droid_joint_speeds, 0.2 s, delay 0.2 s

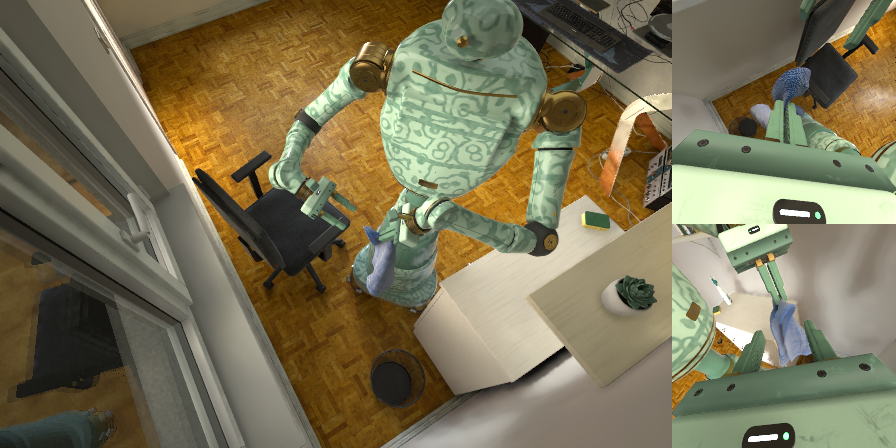R joints 2 38 2 115 -107 95 -90, 353 -190 1281, 12 92 -38, 99 -12 0, 55. L joints 52 17 -65 112 -151 94 -27, 364 -72 1259, 11 -55 -83, -98 -19 -1, 4. Torso joints 636. Camera 848 -23 2236, -43 -17 -89, -36 93 -1

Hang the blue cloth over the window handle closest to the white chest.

[0.04, -0.07, -0.11, 0.01, -0.08, -0.07, 0.06, 0.53, 0.00, 0.00, 0.00, 0.00, 0.00, 0.00, 0.00, 1.00, 0.000]
